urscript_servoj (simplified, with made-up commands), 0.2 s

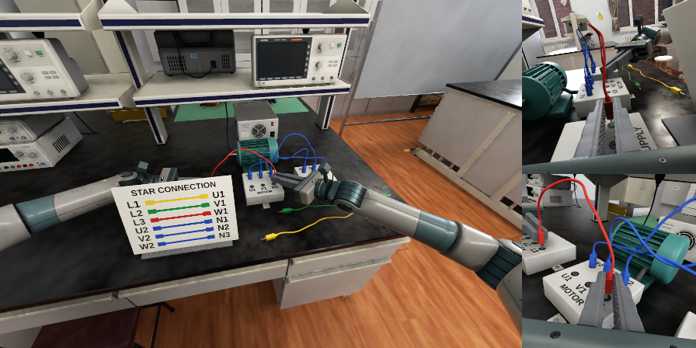R joints 57 39 -73 110 -139 21 26, 672 20 82, 52 81 -27, 84 -54 -1, 12. L joints 52 66 -71 94 -13 47 -102, 608 246 82, 26 -96 -13, -97 -26 1, 12. Torso joints 611. Base. Camera 139 12 546, 76 9 -65, 12 -99 0
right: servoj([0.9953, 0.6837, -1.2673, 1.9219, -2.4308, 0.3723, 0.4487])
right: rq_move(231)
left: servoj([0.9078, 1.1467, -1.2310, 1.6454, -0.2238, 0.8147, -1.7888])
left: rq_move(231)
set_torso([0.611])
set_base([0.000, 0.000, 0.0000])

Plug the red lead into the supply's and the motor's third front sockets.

right: servoj([0.9901, 0.6819, -1.2713, 1.9126, -2.4304, 0.3652, 0.4413])
right: rq_move(255)
left: servoj([0.9003, 1.1397, -1.2335, 1.6368, -0.2258, 0.8142, -1.7972])
left: rq_move(255)
set_base([0.000, 0.000, -0.0004])
